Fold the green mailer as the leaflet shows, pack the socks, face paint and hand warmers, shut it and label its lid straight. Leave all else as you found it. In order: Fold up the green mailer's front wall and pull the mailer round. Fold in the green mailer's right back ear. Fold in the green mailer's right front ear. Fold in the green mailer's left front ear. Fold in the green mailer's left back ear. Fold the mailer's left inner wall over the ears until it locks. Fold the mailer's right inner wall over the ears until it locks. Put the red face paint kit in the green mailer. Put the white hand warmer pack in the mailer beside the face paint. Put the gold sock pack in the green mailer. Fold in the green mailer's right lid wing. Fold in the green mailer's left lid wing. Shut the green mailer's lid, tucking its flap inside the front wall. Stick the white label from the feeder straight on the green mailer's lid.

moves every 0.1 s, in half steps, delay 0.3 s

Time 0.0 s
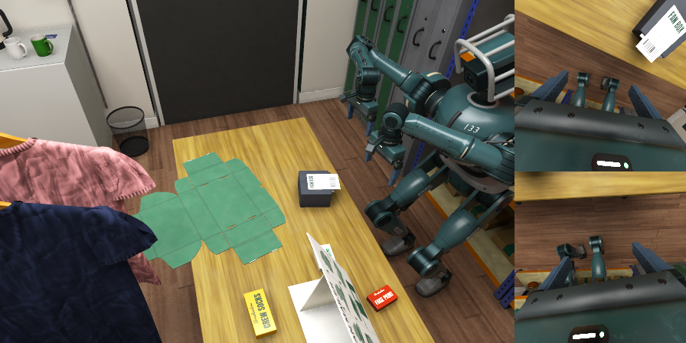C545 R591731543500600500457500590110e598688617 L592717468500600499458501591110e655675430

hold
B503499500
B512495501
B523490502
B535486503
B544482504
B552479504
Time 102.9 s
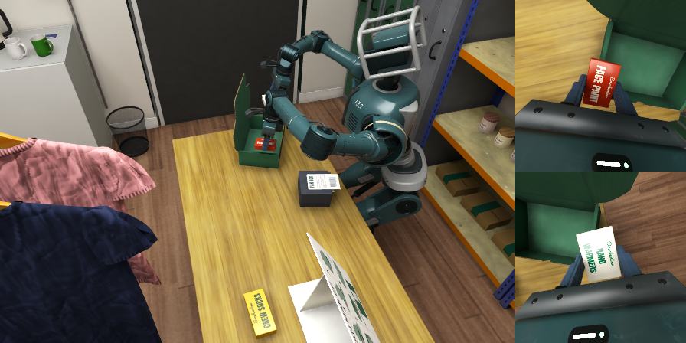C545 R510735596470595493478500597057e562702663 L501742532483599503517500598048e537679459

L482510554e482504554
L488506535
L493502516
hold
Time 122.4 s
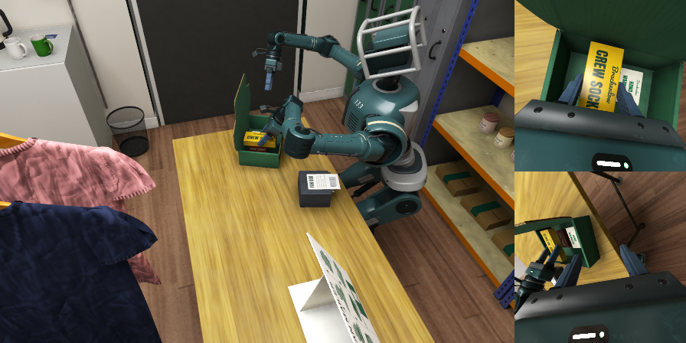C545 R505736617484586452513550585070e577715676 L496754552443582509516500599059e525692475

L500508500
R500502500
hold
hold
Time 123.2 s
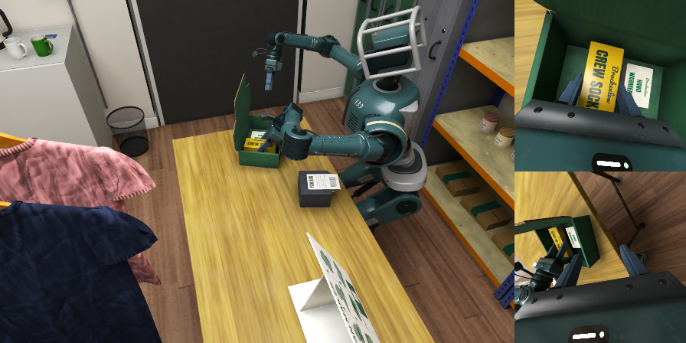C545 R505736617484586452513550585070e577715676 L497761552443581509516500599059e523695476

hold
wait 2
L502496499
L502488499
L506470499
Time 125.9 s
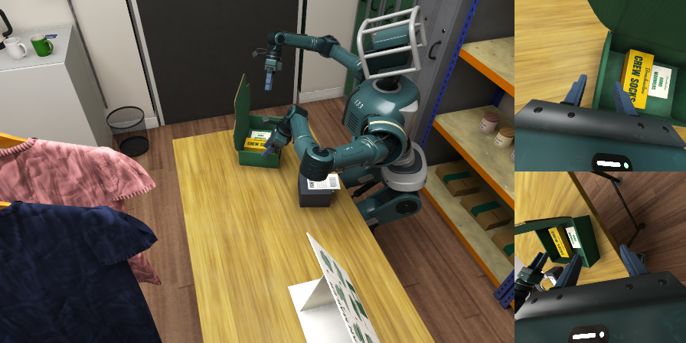C545 R505736617484586452513550585070e577715676 L500750530447584509516500599044e536692451

L488518502
hold
hold
L500500500
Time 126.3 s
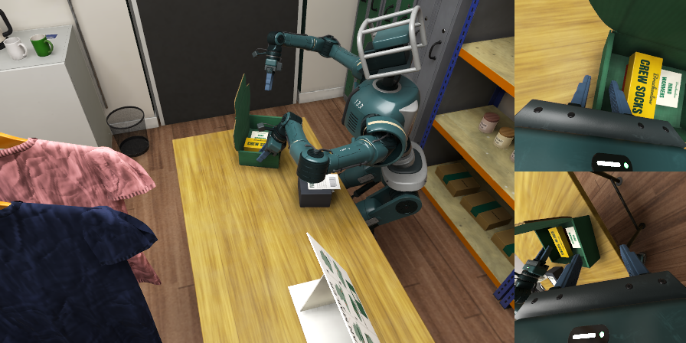C545 R505736617484586452513550585070e577715676 L495757531446584509517500599035e534696453

hold
R500500500500500500460 L500500500500500500473
hold
hold
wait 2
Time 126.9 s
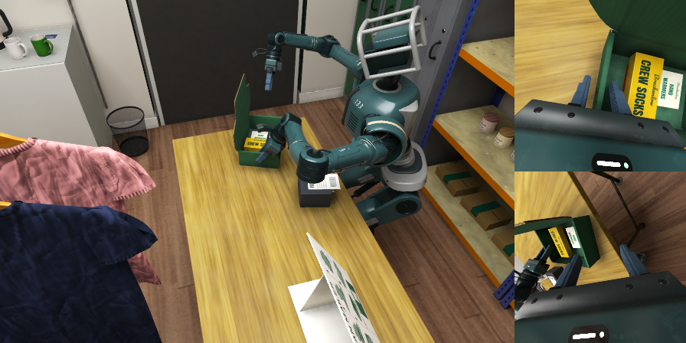C545 R505736617484586452513550585066e577715676 L495758531446584509517500599031e534696453

hold
hold
R496500500 L500500500500500500497
R488500502500498500500
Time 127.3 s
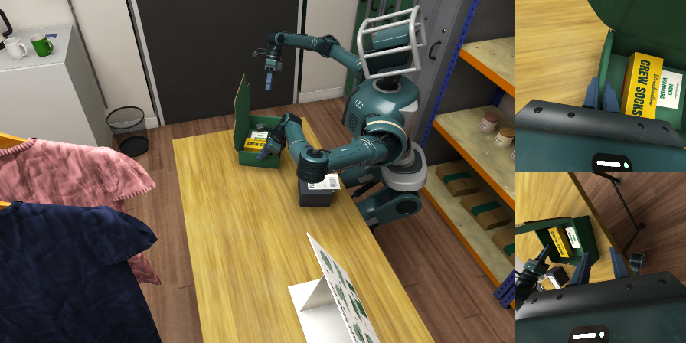C545 R505736617484586452513550585030e577715676 L495758531446584509517500599009e534696453

R469500506501498497500
R447500512500498496500
R424500511499496494500
R409500506500494491500
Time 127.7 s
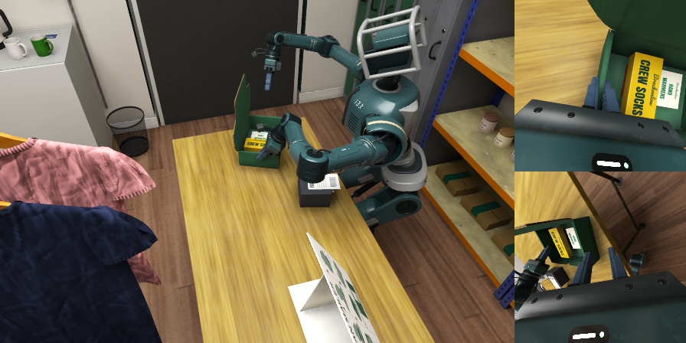C545 R504736618484586452512550586030e576715675 L495758531446584509517500599009e534696453

R416500486501496493500
R435502466500498496500
R467510450499498498500
R498520444
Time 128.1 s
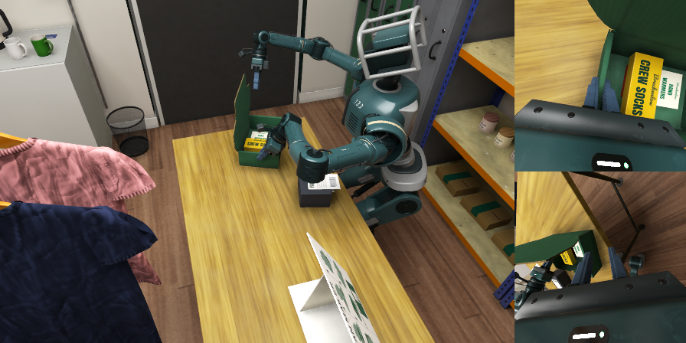C545 R489736620490586451512550586030e563713665 L495758531446584509517500599009e534696453

R529522454499502503500e517516522
R547518466499504507500e538514547
R557508467500506512500
R556502461502508512500
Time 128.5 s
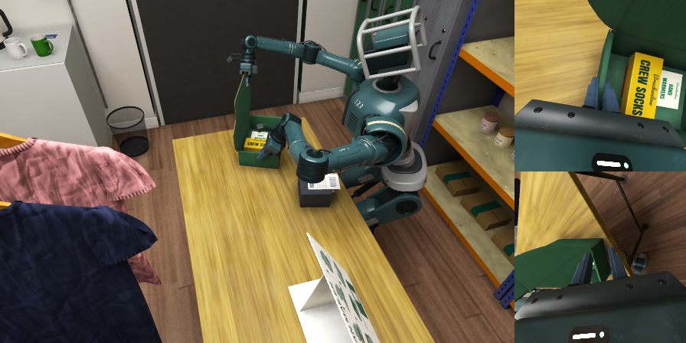C545 R481738610493586450512550586030e555713656 L495758531446584509517500599009e534696453

R543498455507510517500
R529494449515510522500 L500500500500498500500
R514492451520512523500
R502490455523512524500
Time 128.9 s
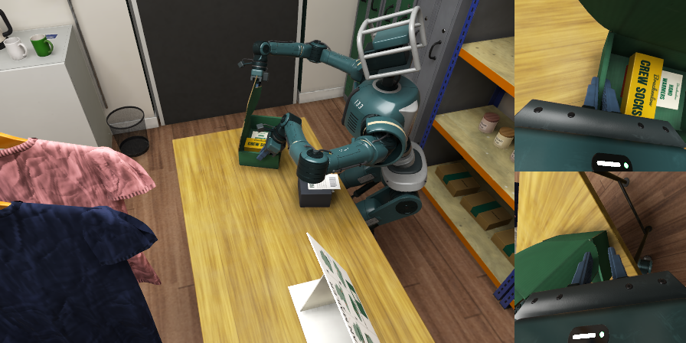C545 R492741603484586452513550586029e563716665 L495758531446584510517500598009e534697453

R493492460525510523500
R485492462526508522500 L498500501
R478492462528506521500
R470492464529506518500
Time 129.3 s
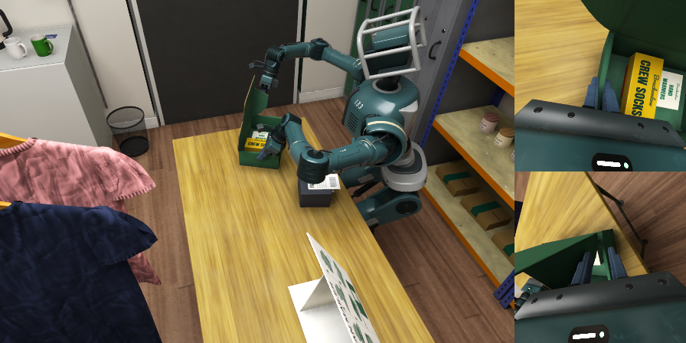C545 R496740594466588466513540591029e564713666 L495758531446584510518500598009e534697453

R464494470526504517500
R460496474523502517500
R465498483519502512500
R475498489513502506500
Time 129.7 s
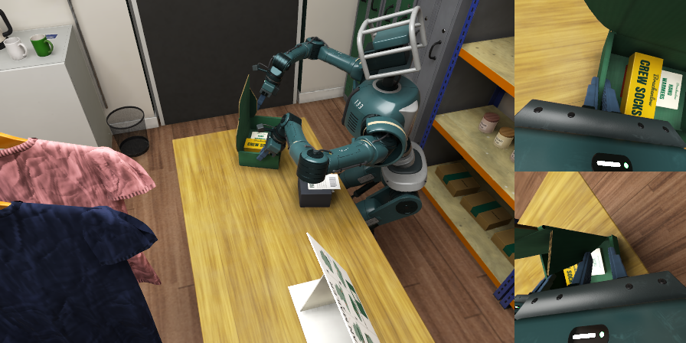C545 R492739587452586486514523596030e556707657 L495758531446584509516500599009e534696453

R488500495506500503500
hold
hold
hold
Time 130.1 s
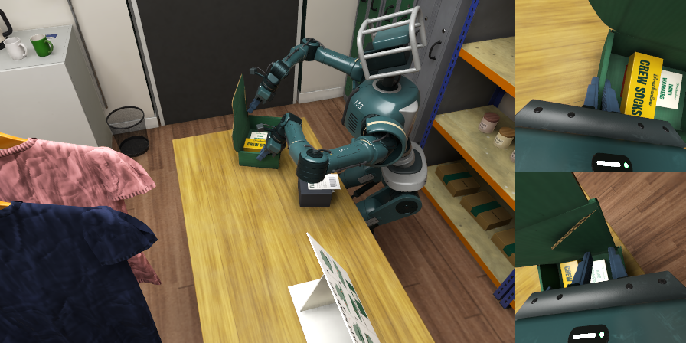C545 R485738583444583499514511598030e551705649 L495758531446584508516500599009e533696453

R509500504495500498500
R523500508491500496500
R545500511487500494500e523498533
R566502511489500493500e530498541
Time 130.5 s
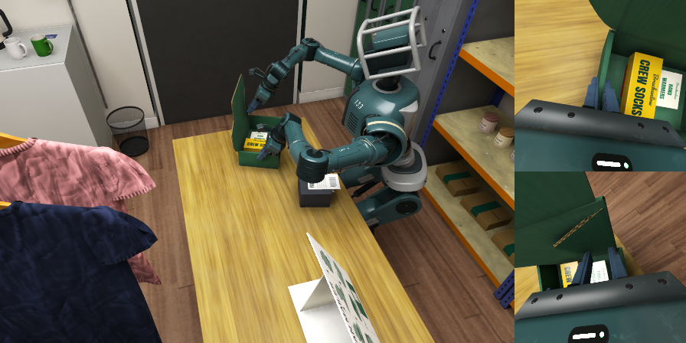C545 R485738582444583499514510599030e551704649 L495758531446584509516500599009e533696453

R578510511497500495500
R579520510509500500500
R569532512519500501500
R552540514524500502500
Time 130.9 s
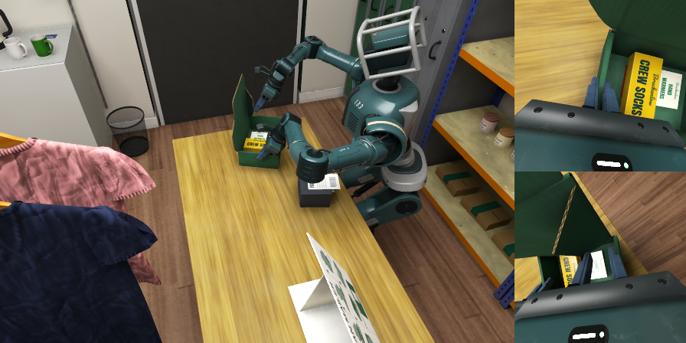C545 R494738584447584493514517597030e555705656 L495758531446584509516500599009e533696453

R525546516522500502500
R501550511513500499500
R483552507506500499500
R473548506
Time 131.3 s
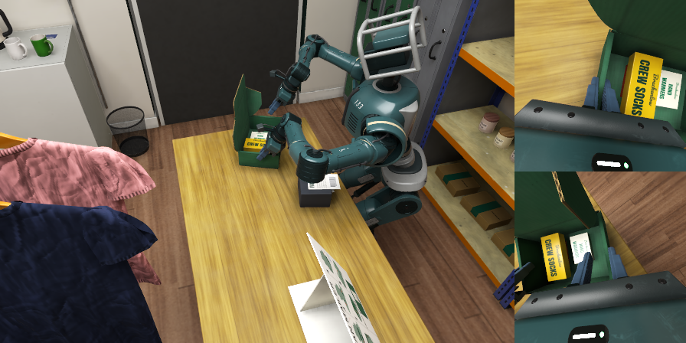C545 R508744587446584502514506599030e558705659 L495758531446584509516500599009e533696453

R477536504
R485524502
hold
R498502501
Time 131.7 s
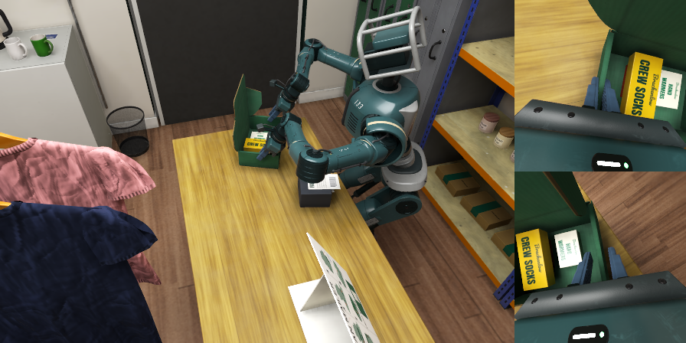C545 R506755589446584508514500599030e556710658 L495758531446584509516500599009e533696453

hold
hold
hold
R500500500500500500477 L500500500500502500521
hold
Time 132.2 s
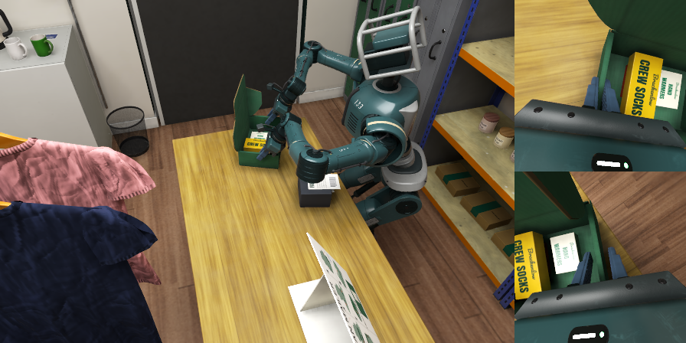C545 R504758589446584507514500599030e556712657 L495758531446584509516500599009e534696453

hold
hold
hold
hold
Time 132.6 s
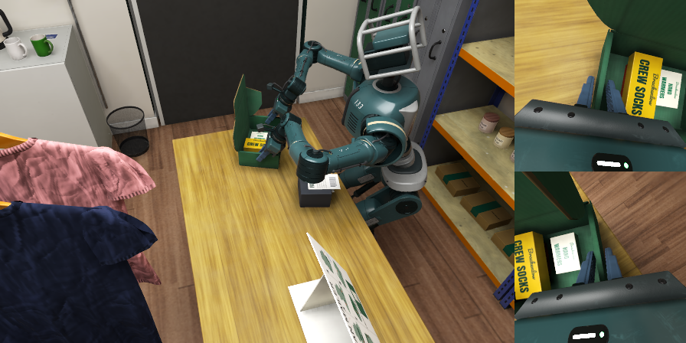C545 R504758589446584507514500599015e556712657 L495758531446584509517500599027e534696453

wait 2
L503494501
L512480498
L523462496
L529450490502500496500
L527446482506500490500
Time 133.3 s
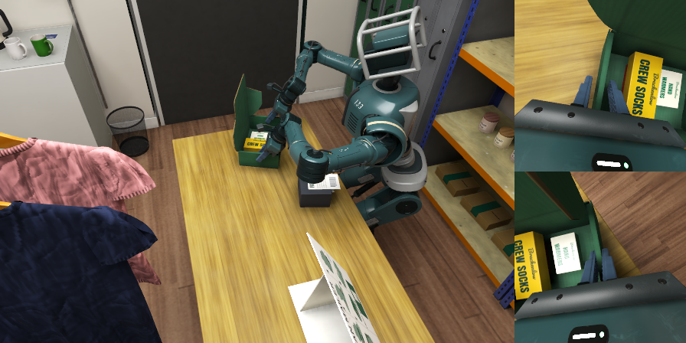C545 R504758589446584507514500599009e556712657 L495757531446584509517500599030e534696453

L514456472510502481500
L498470464514504476500
L486480460518504471500
L483484459519504469500
